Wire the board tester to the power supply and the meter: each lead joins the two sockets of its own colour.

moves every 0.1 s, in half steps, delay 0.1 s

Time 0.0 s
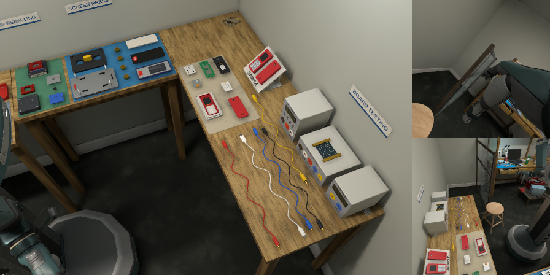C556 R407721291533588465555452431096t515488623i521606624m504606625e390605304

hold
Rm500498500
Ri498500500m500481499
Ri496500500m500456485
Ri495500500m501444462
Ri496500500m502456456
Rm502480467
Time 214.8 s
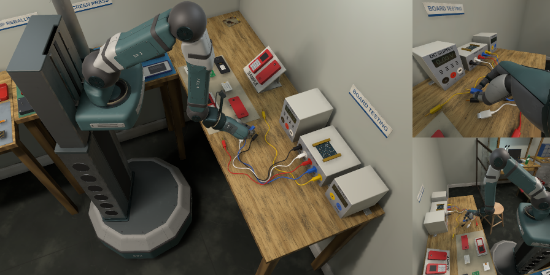C556 R531758434556569546561504421000t515536624i516557625m507545564e481636432

R486480410503522511500
R498486404503524511500
R510490402504522510500
R519494402504520510500
R530498404504518510500
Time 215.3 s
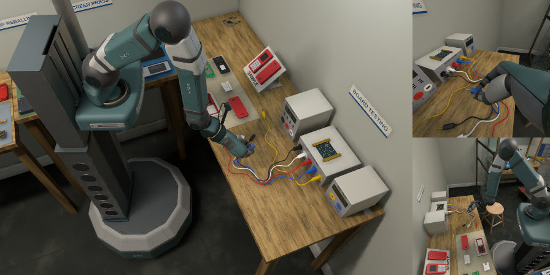C556 R530753407557574536541513410000t515536624i516557625m507545564e470627419

R539502407503516508500
R542504410503514508500
R539504418503512508500
R530500437503508506500
R519500457502506504500
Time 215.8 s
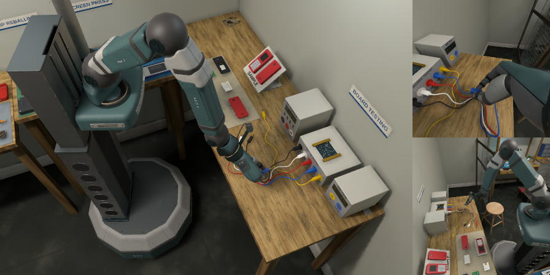C556 R541754386555577532529519406000t515536624i516557625m507545564e470630411

R508500477t504521492m500501499
hold
hold
hold
hold
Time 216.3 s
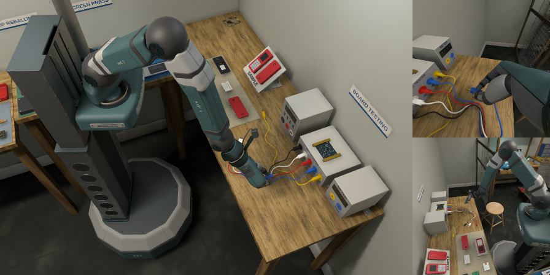C556 R542754383555577532527519406000t516536624i516557625m507546563e470630410

R507502493
R517504483501502501500
R530506468502502504500
R540508458502502507500
R547510451502502507500
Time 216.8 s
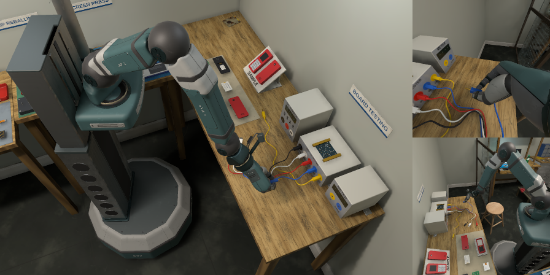C556 R548756377553578532525521406000t516536624i516557625m507546563e471634408

R550510448503504506500
R551510446503504506500
R552510448502502507500
R554510452502500507500
R557512455502500504500
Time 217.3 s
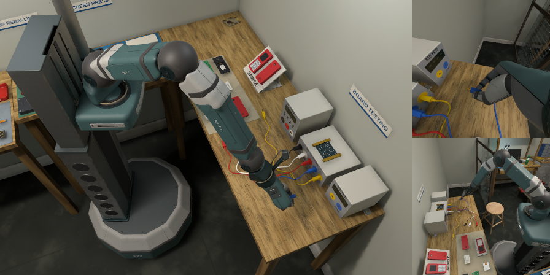C556 R562759364549581533522525406000t516536624i516557625m507546563e476645403

R556512459502500504500
R554512463502500504500
R542508474500500503500t501521492
R526506484500500503500
R511502491
